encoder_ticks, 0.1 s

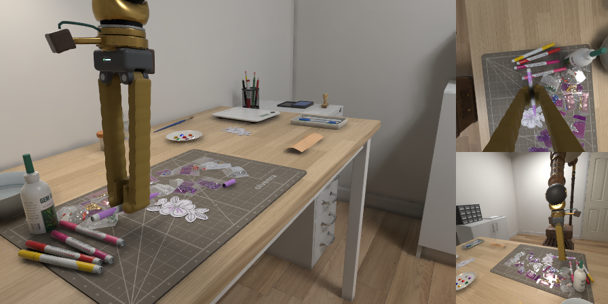R joints -8 39 93 9 48 -91, 932 167 810, 0 12 -99, 100 4 1, 8. Camera 535 444 1030, 56 -76 -32, -81 -58 -4
1957,2488,3101,2156,2596,1015,8

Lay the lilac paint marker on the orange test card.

1958,2482,3095,2154,2609,1017,7
